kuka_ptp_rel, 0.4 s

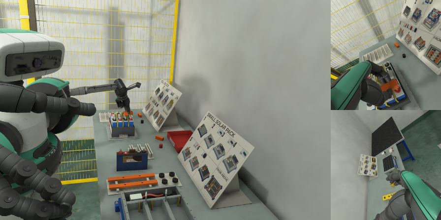R joints 70 120 -12 128 96 -84 144, 334 -405 569, 90 24 -35, 8 -91 -41, 96, tips 15 -12 123, 21 106 124, 4 106 125, -13 107 122, -28 104 102. L joints 115 117 -106 77 48 -68 80, 195 841 162, 24 7 -97, 31 -95 1, 15, tips 15 -32 123, 24 -62 125, 7 -62 125, -10 -43 56, -22 -42 51. Torso joints 322. Base. Camera 425 -644 700, 0 95 -33, 100 3 7

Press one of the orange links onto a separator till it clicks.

L: PTP_REL {A1 -0.04, A2 0.16, A3 -0.38, A4 0.24, A5 -0.10, A6 0.44, A7 0.47}
L: GRIP(0.5)
